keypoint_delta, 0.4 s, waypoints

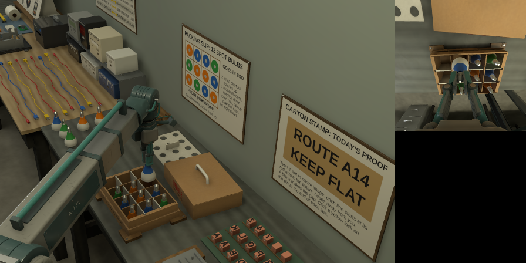R -146 895 1289, 0 100 0, 53 0 -85, 12. Base. Camera 1868, 1 52 85, 100 -2 0

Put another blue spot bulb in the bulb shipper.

R501568501506500489493500510 B500500500
